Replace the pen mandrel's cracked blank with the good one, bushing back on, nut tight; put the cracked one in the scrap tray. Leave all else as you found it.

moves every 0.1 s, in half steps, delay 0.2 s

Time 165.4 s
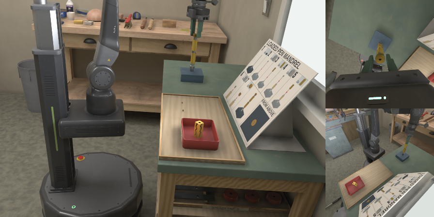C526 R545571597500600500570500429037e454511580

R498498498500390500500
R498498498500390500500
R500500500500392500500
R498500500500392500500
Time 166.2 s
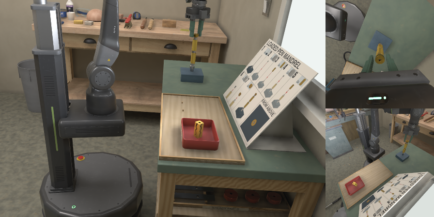C526 R545571597500600500577500564037e454511580

R500500500500500498463
R498498500
hold
hold
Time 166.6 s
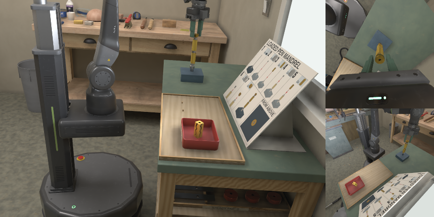C526 R545571597500600500576500565037e454511580

hold
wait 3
R498500498500530500500
R498500498500560500500
R498500498500574500500
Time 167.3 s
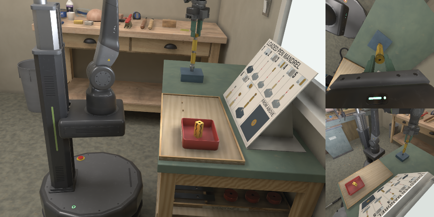C526 R545571597501600500577500563027e454511580

R498500498500572500500
R498498498500500500500
hold
hold
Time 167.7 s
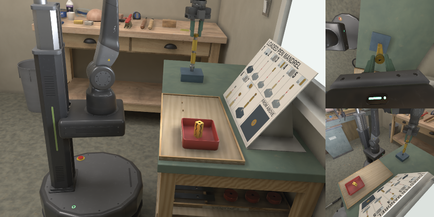C526 R545571597501600500597499523027e454511580

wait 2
R498498500500502500500
R498498500500512500500
R498498500500524500500
R498498498500522500500
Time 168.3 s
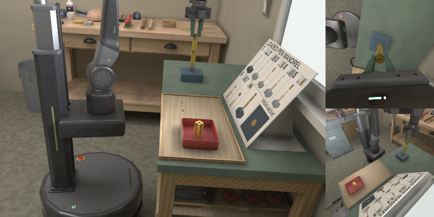C526 R545571597500600500593500536026e454511580

hold
hold
R498498498500504500517
hold
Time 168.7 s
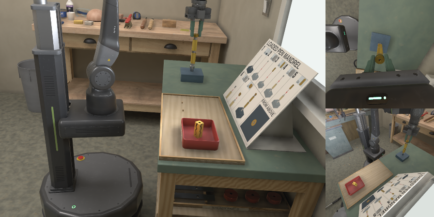C526 R545571597500600500597500526027e454511580

hold
hold
hold
hold
hold
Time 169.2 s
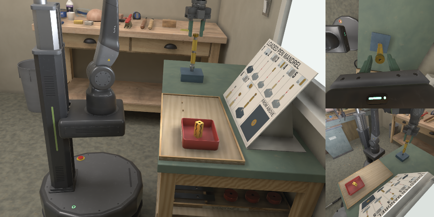C526 R545571597500600500597500525044e454511580

hold
R498490500
R498478500500500498503
R496460499501500496500
R489450496503500493510
R478452494504500487500
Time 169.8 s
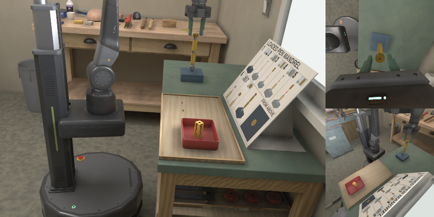C526 R545567597502600500597498524044e453511580

R468464492504500479510
R460474492507500472500
R453478491508500468510
R453482489508500466500
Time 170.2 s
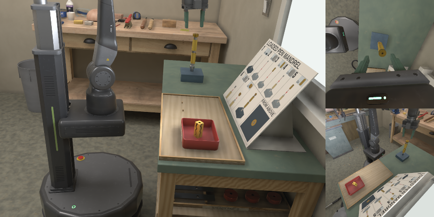C526 R539559596516599503596484524064e440509575

R455482489506500468505
R464486491505500475500
R472488493504500481500
R483494497504500487500
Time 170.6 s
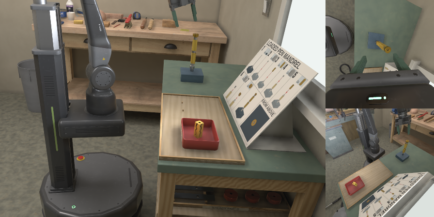C526 R530556594536593507590464523079e419511566

R491496498
R498498498500500498500
hold
hold
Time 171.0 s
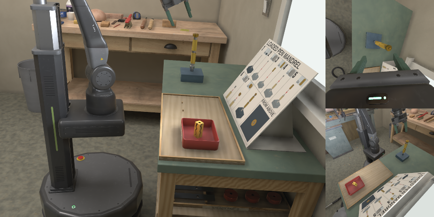C526 R527554593543590509587456522079e414512563

hold
hold
R502502502
hold
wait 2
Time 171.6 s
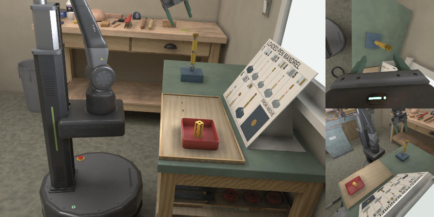C526 R527555593543590509587456522079e414512563

hold
hold
hold
hold
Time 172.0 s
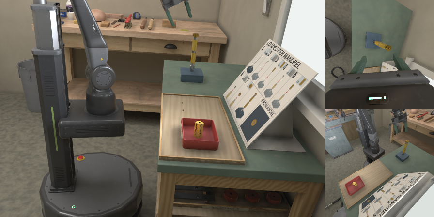C526 R527555593543590509587456522079e414512563

hold
hold
hold
hold
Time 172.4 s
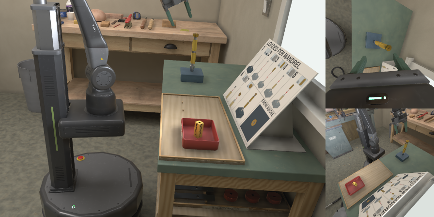C526 R527555593543590509587456522079e414512563

done
